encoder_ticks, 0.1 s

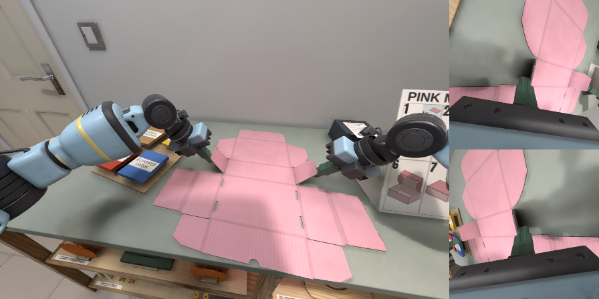R joints 122 55 -84 102 95 -62 55, 592 -212 48, 32 45 -84, -8 -87 -49, 0. L joints 113 36 -70 91 89 -71 51, 618 105 47, 23 -49 -84, -7 -87 49, 0. Torso joints 304. Base. Camera 232 10 378, 79 10 -60, 12 -99 0
3439,2676,1092,3210,3130,1344,2678,0,3332,2461,1251,3085,3055,1238,2630,0,304,0,0,2048

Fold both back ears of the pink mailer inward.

3450,2614,1106,3148,3189,1290,2657,0,3356,2399,1252,3013,3107,1189,2608,0,305,0,0,2048
